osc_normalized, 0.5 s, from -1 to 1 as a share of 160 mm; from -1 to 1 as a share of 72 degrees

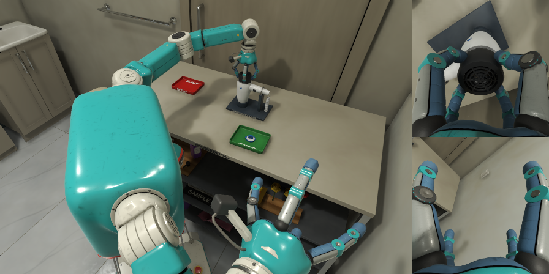R 266 -390 468, 83 55 -7, 56 -82 13, 126, tips 0 -73 123, 72 0 123, 0 72 123, -72 0 123. L 568 423 174, 0 0 -100, -85 52 0, 51, tips 0 32 122, 32 0 123, 0 -32 123, -33 0 123. Base. Camera 75 -544 796, 21 70 -69, 95 -30 -1

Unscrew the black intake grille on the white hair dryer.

[0.000, 0.000, 0.000, 0.000, 0.000, 0.000, -1.00, 0.000, 0.000, 0.000, 0.000, 0.000, 0.000, 0.000, 0.000, 0.000, 0.000, 0.000, 0.000, 0.000, 0.000, 0.002, 0.000, 0.000, 0.003, 0.14, 0.000, 0.157, 0.061, 0.253, 0.013, 0.133, -0.006, -0.252, 0.132, -0.258, 0.013, 0.132, 0.000, 0.000, 0.000]
